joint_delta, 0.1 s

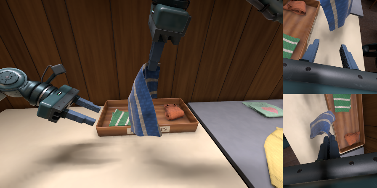R joints 125 25 -75 92 -69 103 -14, 405 -52 1142, 29 15 -95, 96 -3 29, 2. L joints 94 65 -82 112 138 -59 -51, 412 123 988, 0 -85 -53, -100 -1 0, 51. Torso joints 255. Base. Camera 121 -6 1211, 88 -6 -47, -7 -100 0

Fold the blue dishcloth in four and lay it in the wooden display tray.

R538504452502521473608498 L504515498532487538534500 B500500500
